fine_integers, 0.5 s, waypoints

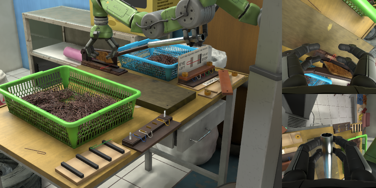R 217 143 246, -40 40 -82, -17 85 50, 5, tips 19 -14 148, 18 6 145, -18 8 146, -18 -10 147. L 562 367 125, -1 2 -100, 68 73 1, 42, tips 18 29 131, 18 -29 131, -18 -29 131, -18 28 131. Base. Camera -819 983 621, 79 -46 -41, -51 -86 -1
21688,14251,24641,3775,-26720,-6687,468,1858,-1444,14767,1842,624,14539,-1842,807,14566,-1842,-1022,14674,56193,36693,12470,-11430,-29094,-250,4237,1842,2931,13064,1842,-2906,13097,-1842,-2857,13088,-1842,2843,13093,0,0,0

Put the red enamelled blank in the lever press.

20582,13462,18297,4547,-28245,-5026,0,1863,-540,14519,1842,528,14536,-1842,706,14566,-1842,-424,14449,50127,29841,16926,-2293,-30632,555,4251,1842,2943,13048,1842,-2918,13089,-1842,-2869,13079,-1842,2857,13085,1,-14,0
